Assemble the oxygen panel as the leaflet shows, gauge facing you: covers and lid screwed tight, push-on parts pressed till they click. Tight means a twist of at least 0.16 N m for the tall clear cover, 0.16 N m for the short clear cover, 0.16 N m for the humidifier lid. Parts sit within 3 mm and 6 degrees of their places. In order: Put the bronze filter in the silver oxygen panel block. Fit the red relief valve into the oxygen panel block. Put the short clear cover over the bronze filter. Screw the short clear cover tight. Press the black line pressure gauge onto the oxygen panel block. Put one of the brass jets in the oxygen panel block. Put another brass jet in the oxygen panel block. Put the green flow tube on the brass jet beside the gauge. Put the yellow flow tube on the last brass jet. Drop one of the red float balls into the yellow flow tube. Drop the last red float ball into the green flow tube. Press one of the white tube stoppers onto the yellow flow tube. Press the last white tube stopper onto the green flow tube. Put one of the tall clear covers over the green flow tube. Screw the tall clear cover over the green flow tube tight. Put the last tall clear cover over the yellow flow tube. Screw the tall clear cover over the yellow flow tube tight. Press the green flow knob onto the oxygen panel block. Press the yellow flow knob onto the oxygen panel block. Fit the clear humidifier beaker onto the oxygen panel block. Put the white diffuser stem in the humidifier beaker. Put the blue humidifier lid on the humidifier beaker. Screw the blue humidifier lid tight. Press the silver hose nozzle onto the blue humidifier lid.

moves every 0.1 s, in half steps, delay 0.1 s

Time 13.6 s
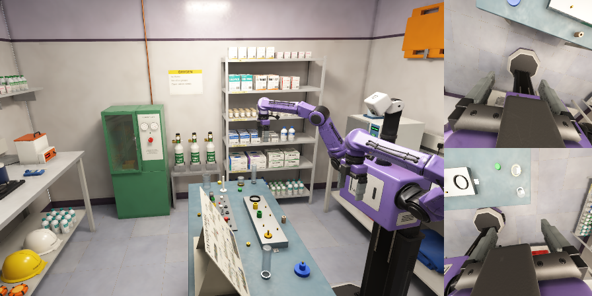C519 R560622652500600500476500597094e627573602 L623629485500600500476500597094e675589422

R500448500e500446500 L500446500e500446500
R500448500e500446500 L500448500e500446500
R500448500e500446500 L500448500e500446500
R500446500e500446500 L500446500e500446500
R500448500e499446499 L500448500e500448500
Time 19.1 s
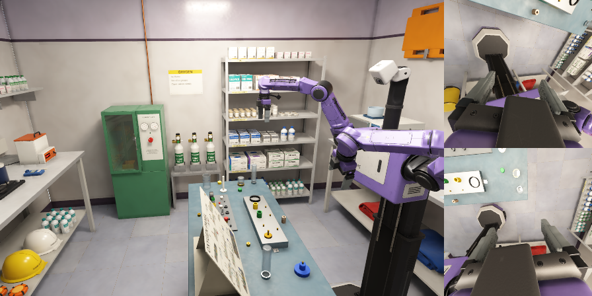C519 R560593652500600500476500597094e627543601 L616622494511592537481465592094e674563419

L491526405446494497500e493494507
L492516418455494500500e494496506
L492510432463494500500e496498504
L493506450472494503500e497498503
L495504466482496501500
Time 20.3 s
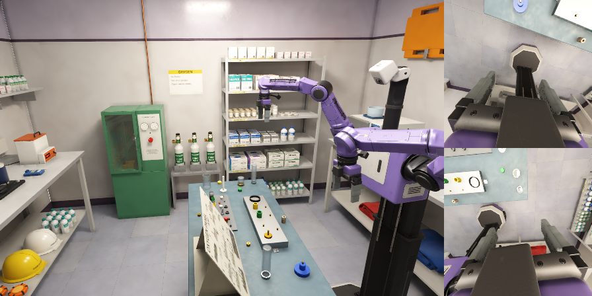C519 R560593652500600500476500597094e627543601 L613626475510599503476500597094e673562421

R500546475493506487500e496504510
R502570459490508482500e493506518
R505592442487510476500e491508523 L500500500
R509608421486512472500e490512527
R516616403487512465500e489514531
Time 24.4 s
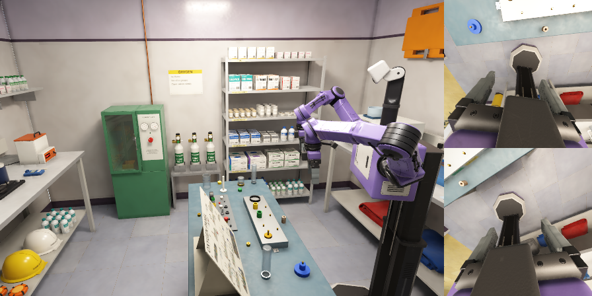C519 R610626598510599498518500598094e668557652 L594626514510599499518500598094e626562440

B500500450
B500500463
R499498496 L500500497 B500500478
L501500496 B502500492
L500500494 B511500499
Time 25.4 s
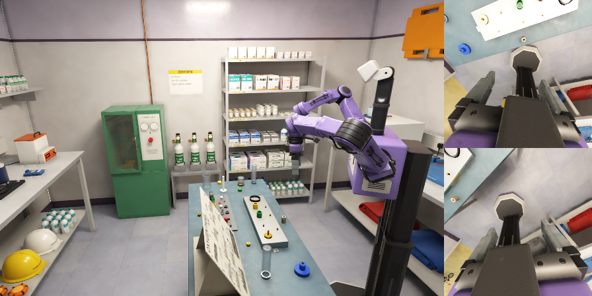C519 R605626616509600497534500594094e667556661 L576626536509600497534500594094e592562459

B567500500
B563500500
B557500500
B547500500
B535500500
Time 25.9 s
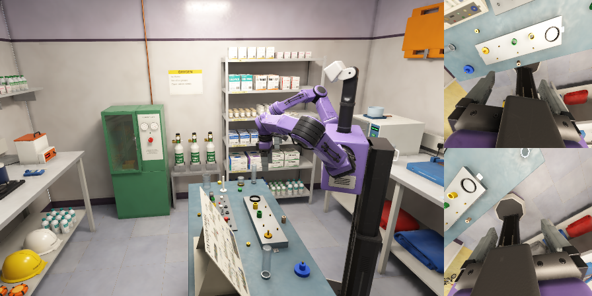C519 R577626626510599497534500594094e644556670 L548626546510599497534500594094e568562468

B520500500
B507500503
B500500513
B499500527
L504500496 B499500542
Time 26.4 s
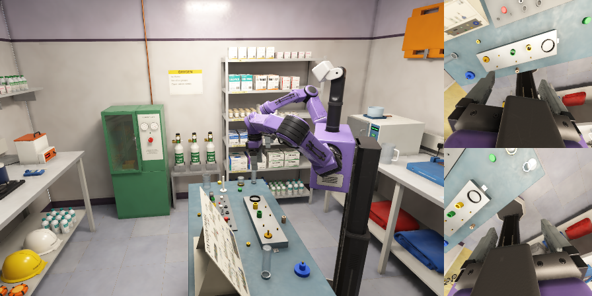C519 R568626628510599497532500595094e631556673 L540626547510599497532500595094e562562469

R492502497 B500500555
B500500566
L499500496 B500500574
B500500579
B500500581
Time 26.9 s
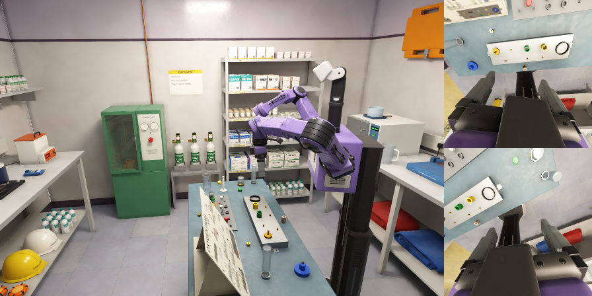C519 R555627612510599498514500599094e611556669 L543627528510599499514500599094e579562456

B500500581
B500500577
B500500571
B500500561
B500500550
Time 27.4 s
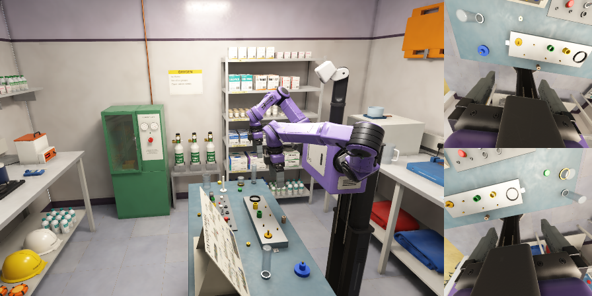C519 R544626587510599501487500599094e582556656 L555626502510599501487500599094e608562442

B500500536
B500500522
R499500504 L499500504
R500500506 L497500506
hold
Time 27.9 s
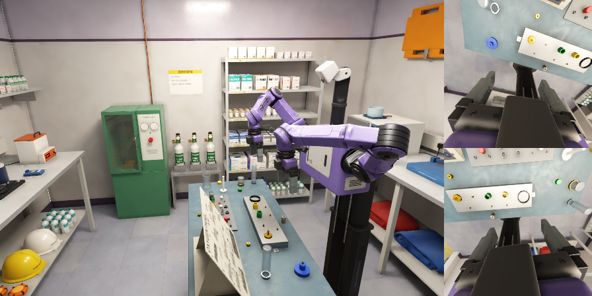C519 R541626575510599503476500597094e571556648 L562626492510599503475500597094e622562439

hold
hold
hold
hold
hold
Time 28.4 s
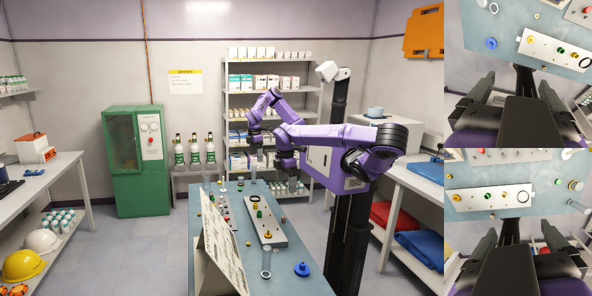C519 R541626576510599503476500597094e572556649 L562626493510599503476500597094e621562439

L504518518499506501500
L508540537500514503500
L515574564499520504500
L521596584500520506460e438508525
L524612598500520506460e421508536
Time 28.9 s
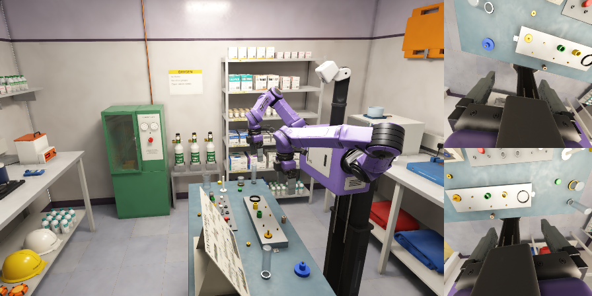C519 R541626576510599503476500597094e572556649 L563634500508600501483500599091e615562442

L525618605500520506464e408512549
L526620606500520506500e398514565
L528622608501520507500e395520579
L529622606503518506500e393528591
L528624605503520506500e396536603
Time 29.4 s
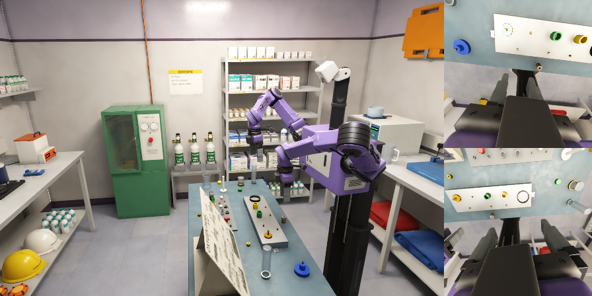C519 R541626576510599503476500597094e572556649 L568656519505600499495501600040e599564452

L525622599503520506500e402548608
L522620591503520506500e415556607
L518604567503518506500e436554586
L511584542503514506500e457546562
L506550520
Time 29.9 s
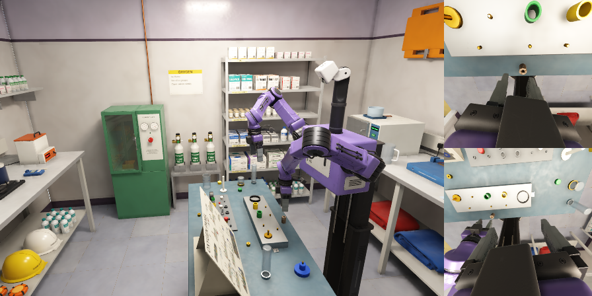C519 R541626576510599503476500597094e572556649 L573683539502600499511501599040e577575477

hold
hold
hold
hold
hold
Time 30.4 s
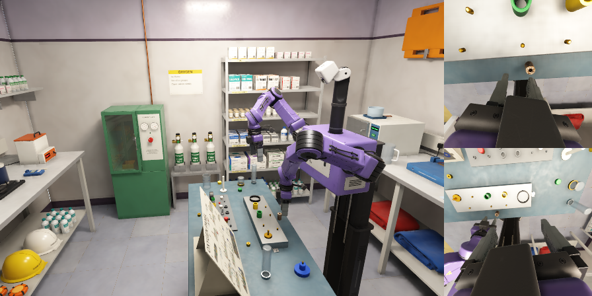C519 R541626576510599503476500597094e572556649 L574688541500600500513500599040e576577479

hold
hold
L491496517500490500500
L480494537500478500500
L466490562500468500500e488506551
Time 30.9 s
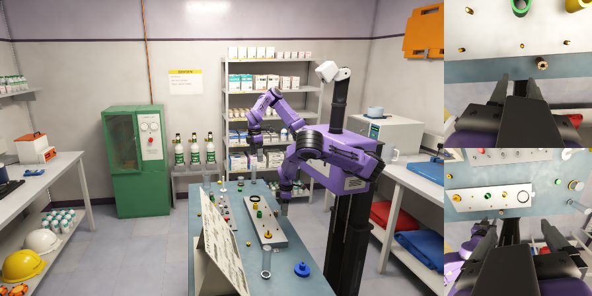C519 R541626576510599503476500597094e572556649 L573687542500600500511500599040e576577479

L460492573500464500500e487510555
L467500563501470501500
L479512541501478501500
L490514518501488501500
hold
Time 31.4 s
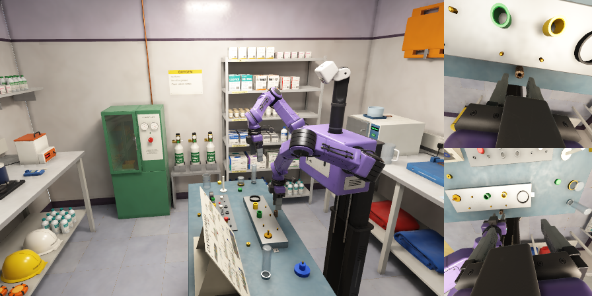C519 R541626576510599502476500597094e572556649 L566688554500600500489500599040e574579490

hold
L500500500
hold
hold
L500520500
L500540500500498500500
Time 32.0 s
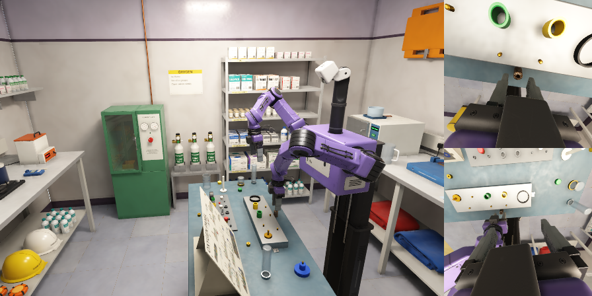C519 R541626576510599502476500597094e572556649 L566688555500600500488500599040e573579491

L500556500
L499554501e487536515
L500538500e490530507
L500520500e494518503
Le499504501
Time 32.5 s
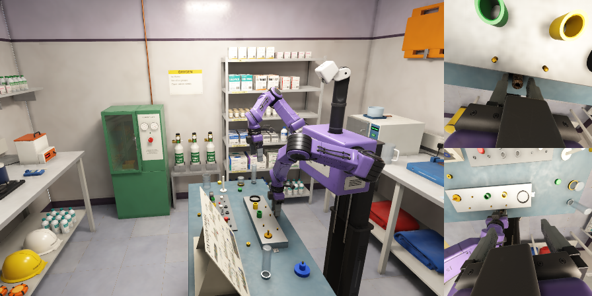C519 R541626576510599502476500597094e572556649 L566697555500600500487500599040e571585494

L500500500500500500460
hold
L500500500
hold
hold
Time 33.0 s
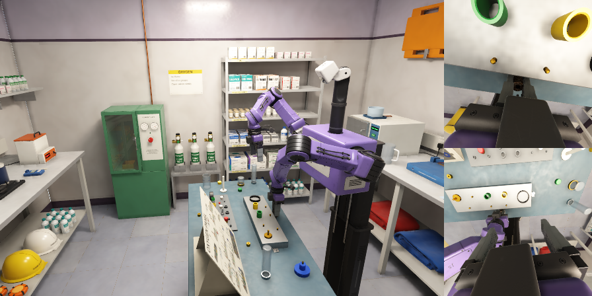C519 R541626576510599502476500597094e572556649 L566698555500600500487500599021e571585494

hold
L500476500
L500450497
L494420486
L489410466e524448439
L475420429e530454408
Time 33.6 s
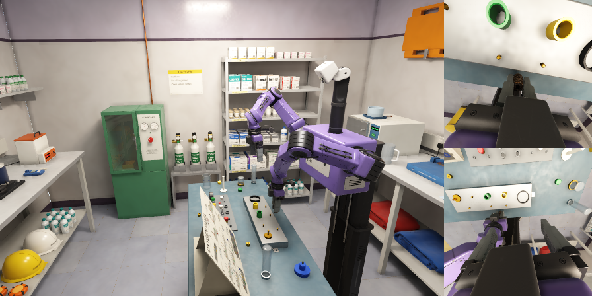C519 R541626576510599502476500597094e572556649 L565688553500600500487500599021e574578489

L462438394e535470384
L454460365e542482374
L448474354e547494372
L448484351e552502379
L450490353e556510389
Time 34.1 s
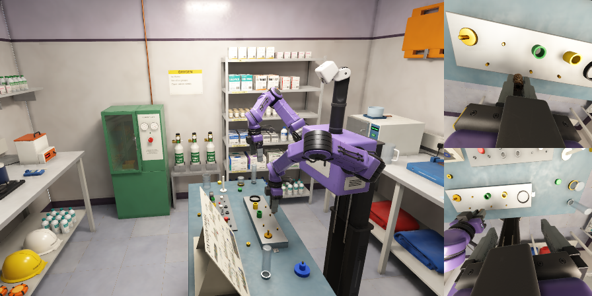C519 R541626576510599502476500597094e572557649 L557679530500600501487499599021e580574469

L453494358e556514403
L455500370e550518420
L465510399e536520442
L478518432
L490518467
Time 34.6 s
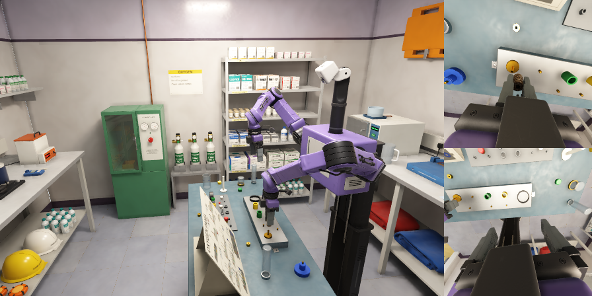C519 R541626576510599502476500597094e572556649 L548678504500600501487499599021e591577449

L494508489500500500500
L499502499
hold
hold
hold
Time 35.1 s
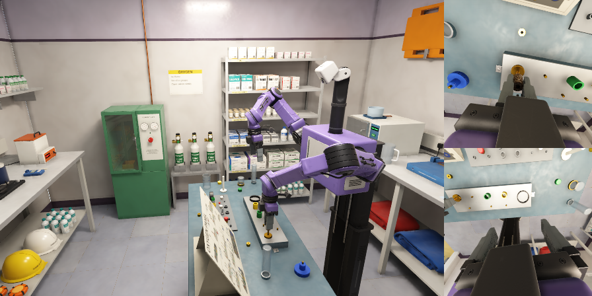C519 R541626576510599502476500597094e572557649 L547680502500600500487500599021e592579447

hold
L500502500
L501506501499500501500
L503510500
L503512500
L501514499
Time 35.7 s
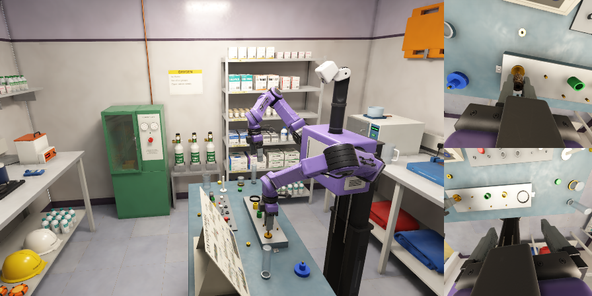C519 R541626576510599502476500597094e572557649 L547681502500600500487500599021e591579447

L500514500
L500514500
L500514500
L500514500
L500514500
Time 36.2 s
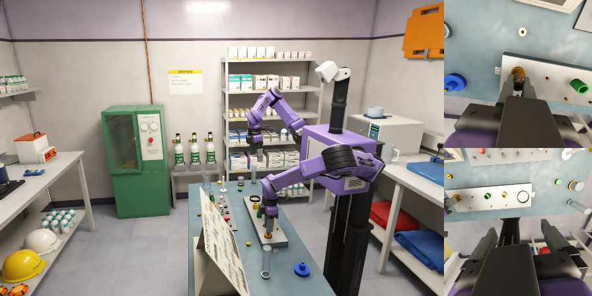C519 R541626576510599503476500597094e572557649 L548684501500600500487500599021e590580448

L500514500
L500514500
L500512500
hold
hold
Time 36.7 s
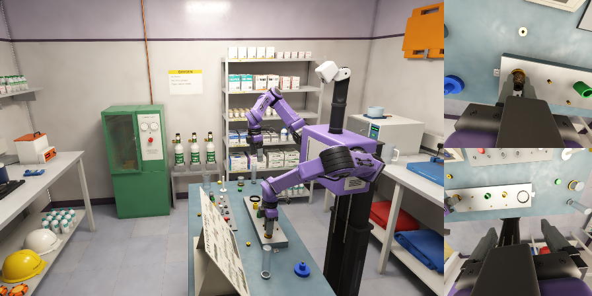C519 R541626576510599503476500597094e572556649 L548687501500600500487500599021e589582449

hold
R486518489497490508500 L500502500500500500515
R469538474494478517500
R444570454491468525500
R425592439489464528460e435534463 L499496499
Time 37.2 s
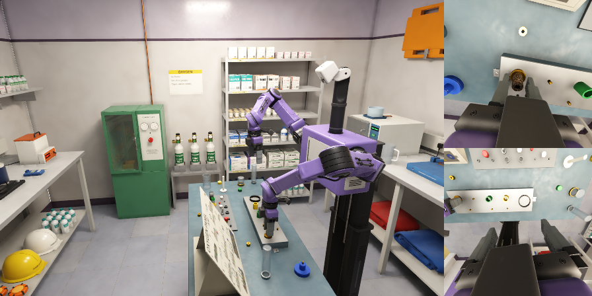C519 R539630574504600501469500595094e570557648 L548687502500600500487500599036e589582449

R413610426489462528460e424546452 L499472499e511490492
R410616420486464528460e421556446 L500442494e526474486
R411620419484464527485e425562444 L509406477500496500500e554458469
R413618420483466525500e431568444 L523384452500494500500e584448454
R414620422481466524500e435576446 L539378420499492499500e613456436
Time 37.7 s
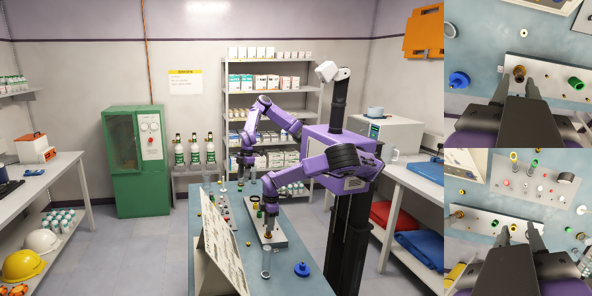C519 R519655557485598490444500583039e553569635 L548675498499600500485500599036e596576444

R416620420480466525500e441584449 L550386397500490497500e633472427
R420620422479464524500e448592456 L556402380500490497500e643494426
R425618427477464523500e456596462 L556416380500490497500e642514433
R444604446480468520500e469586477 L549438398500490497500
R465582467482474515500 L539460422500490497500
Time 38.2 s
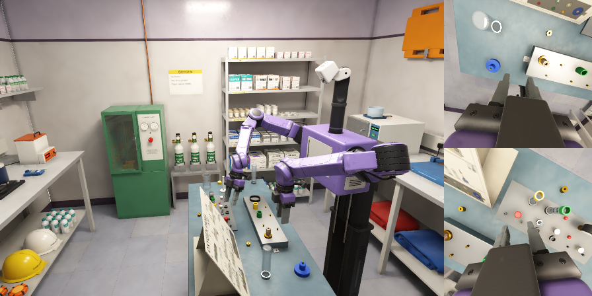C519 R503680541476593472425500566039e542588625 L559654475499600501479499598036e625575429

R485548484 L523482455
R493522496
R499506499497498503500
hold
L501500499
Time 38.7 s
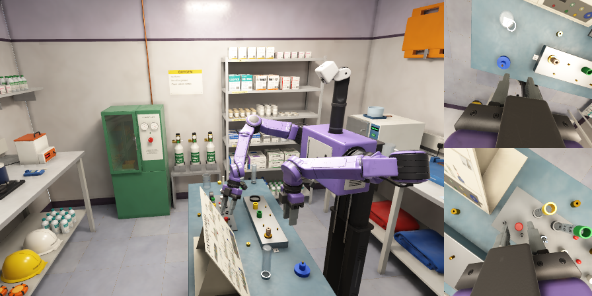C519 R501686540474590466421500561039e541593625 L561652470500600501476499597036e631578427

hold
R500510500
R499530499
R499550499
R499558499
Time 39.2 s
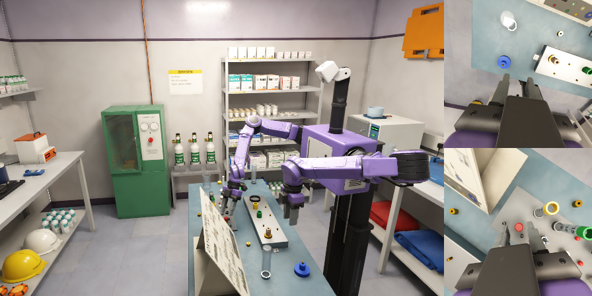C519 R501689539474590466421500561039e540593625 L562652470500600500476500597036e631578427

R500550500
R500530500499500501500
hold
hold
R501500501500500500461
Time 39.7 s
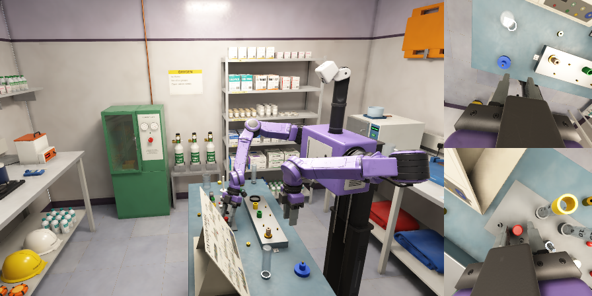C519 R500696539473590465421500561039e539598622 L562652470500600500476500597036e631578427

hold
hold
hold
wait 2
R506476497
R516454493e504476510
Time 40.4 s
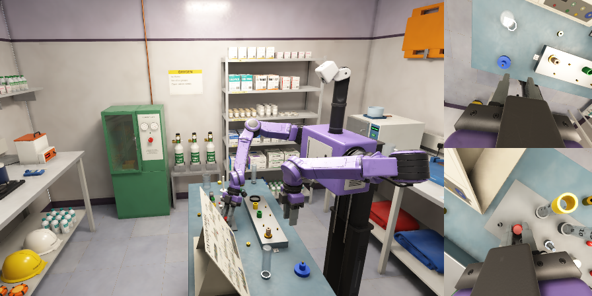C519 R501696539473590465421500561019e539597622 L562652470500600500476500597036e631578427

R547438479e507460507
R581440465e507456496
R613454450e506456475
R632468443e504462459
R642482439e502476445
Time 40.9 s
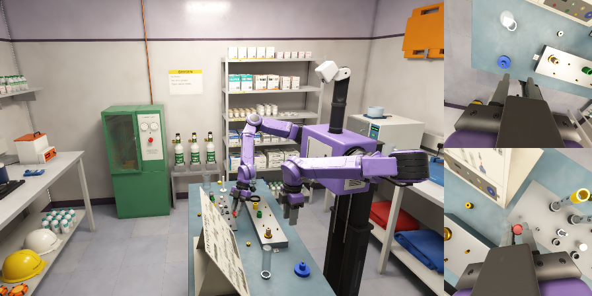C519 R517685532473590465421500561019e541589620 L562652470500600500476500597036e631577427

R643488437
R643492437 L500500500
R643496440
R639500441e509500410
R628506447e512508412
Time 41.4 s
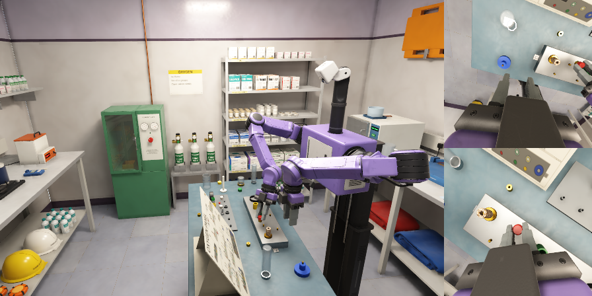C519 R547683519473590466421500561019e542586604 L562652470500600500476500597036e631577427

R598512460e510516428
R564518473
R531516486
hold
hold
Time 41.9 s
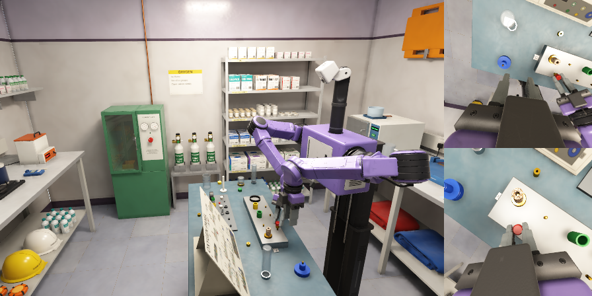C519 R561686513473590466421500561019e543588593 L562652470500600500476500597036e631577427

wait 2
R500500503
R499502504
R499506504
R500510503
R501514501
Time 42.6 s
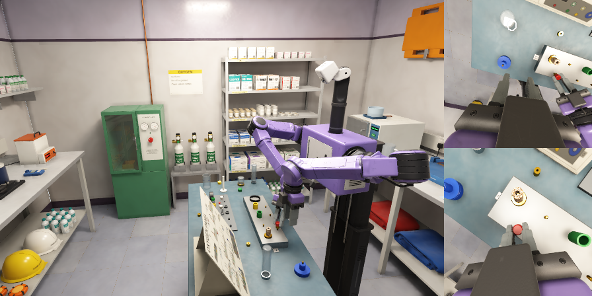C519 R560687514473590465421500561019e543589593 L562652470500600500476500597036e631577427

R501514501
R500516500
R500518500
R500520500
R500522500
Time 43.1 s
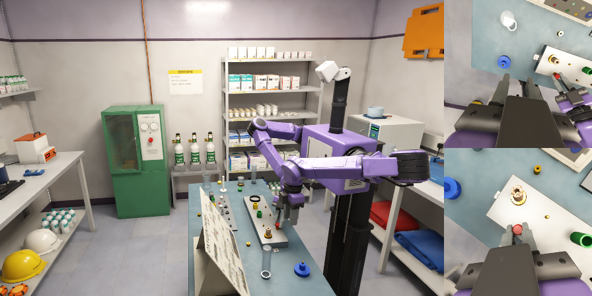C519 R561689514473590465421500561019e543590593 L562652470500600500476500597036e631577427

R500524500
R500520500
hold
hold
hold
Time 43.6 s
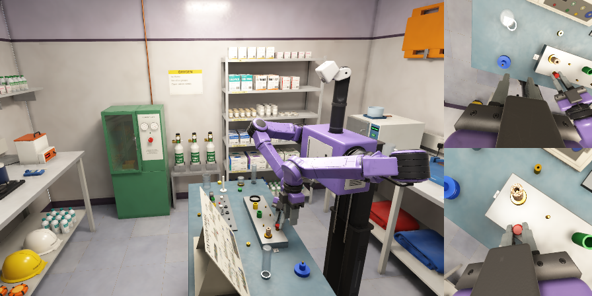C519 R560690514472589464421500561019e543591592 L562652470500600500476500597036e631577427

R500508503 L507486482
R500502503501500499516 L517466463
R501500504 L533440437e574556475
L547424420e584592471
L557420407e578618474
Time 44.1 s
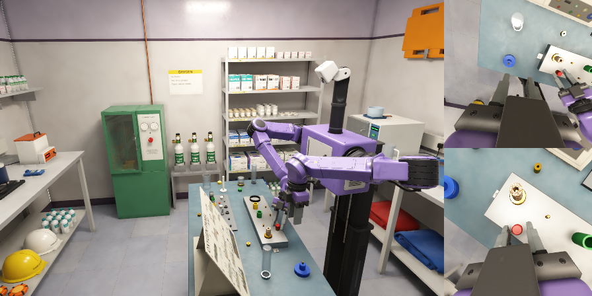C519 R560690514473590465421500561035e543591592 L566644462500600501476499597036e642585424

R501494499 L557430404e567616482
R500474500 L547466417
R496450504501498499500 L533510437497500497500
R481434530507496496500e503448548 L520562463
R467434561510492493500e498448586 L510594484
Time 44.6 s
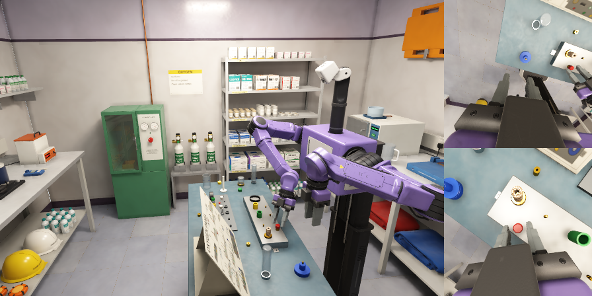C519 R560685514473590465421500561035e543588594 L575637446499600501476499597036e652603421

R449450602513492490500e497456622 L506598497e518536502
R438466631513490490500e503468646 L501580501
R433482651514492492500e512480663 L499548501
R436492659514492492528e525494667 L499522501
R440498661514492492500e537504668
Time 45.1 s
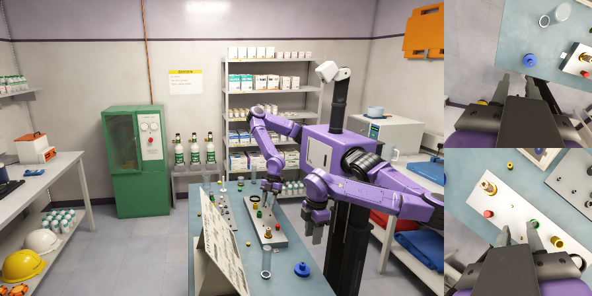C519 R548676540481594472417500555035e545579625 L576654445501600500476500597036e655611422

R444502662513492493500e553514664
R447504665513492493500e567524659
R448506667513494493500e581534653
R452506668513494493500e594546643
R455508668513494493500e604560631
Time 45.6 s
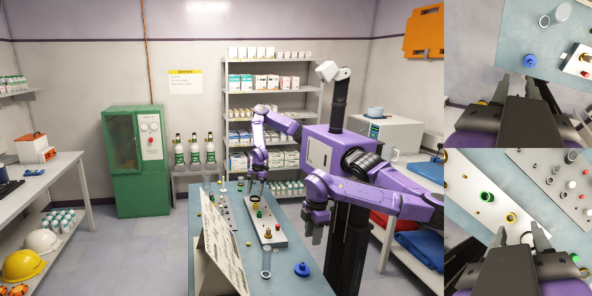C519 R537676571487597478414500551064e555583653 L576654445500600500476500597036e655611422

R460508669513494493500e613574617
R462510670514492492500e615592600
R468510670516492493500e618610583
R471512670516492493500
R475514671516492493500 L500500500
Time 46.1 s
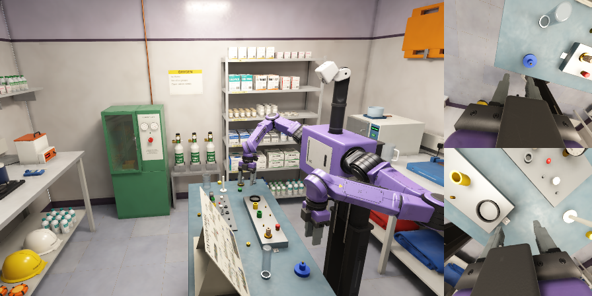C519 R529677605492599485411500546063e579600678 L576654445500600500476500597036e655612422

R479516672516492493500
R485516670517492492500
R489518660517492492500
R495522629517492492500
R500524591516494493500
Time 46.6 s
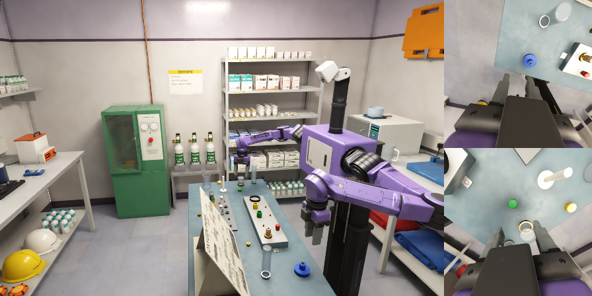C519 R525680639497600494409500540063e599622683 L576654445500600500476500597036e655611422

R503518551513496496500
R503510523507498499500
hold
hold
hold
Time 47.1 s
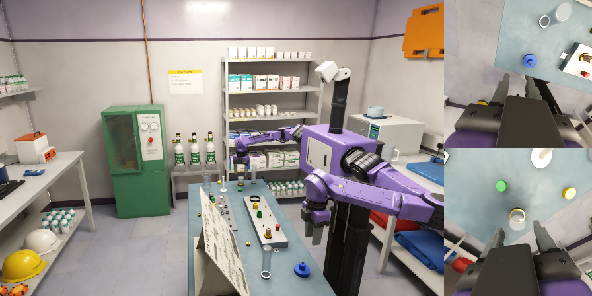C519 R525683648500600500408500538063e602623683 L576654445500600500476500597036e655611422

R500524500
R499548499
R500568497501500499500e490502499
R500566500e489502497
R500546500e493502499
R500524500e497500500
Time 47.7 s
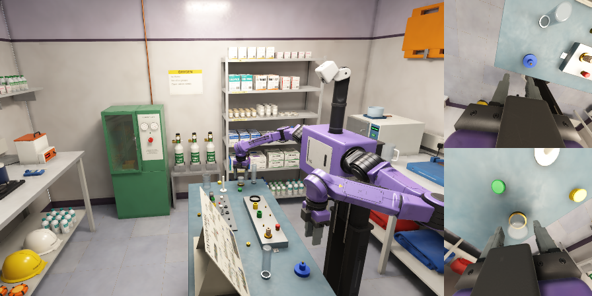C519 R525693648501600500408500538063e600623683 L576654445500600500476500597036e655611422

Re501498501
R501500499500500500460
R500498500500500500460
R500500500500500500460
R500500500500500500490
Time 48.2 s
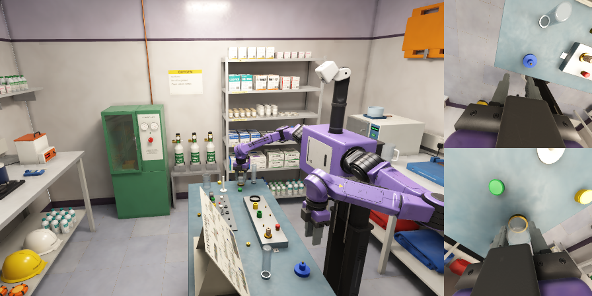C519 R525695648500600500408500538044e599623683 L576654445500600500476500597036e655611422

R500500500500500500490
R500500500500500500490
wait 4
R501480493500484500500
R504460479500464500500
R509442441500432500500
